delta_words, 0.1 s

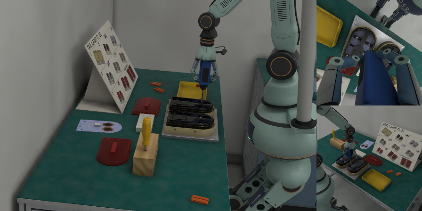R 237 679 1843, 0 100 -5, -10 -4 -99, 36, tips 0 -22 143, 29 9 145, -21 15 145. Base. Camera 871, 3 40 91, 100 -6 0

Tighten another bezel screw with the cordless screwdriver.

R down 4 close 15t500526484i458481471m537480471 B500500500
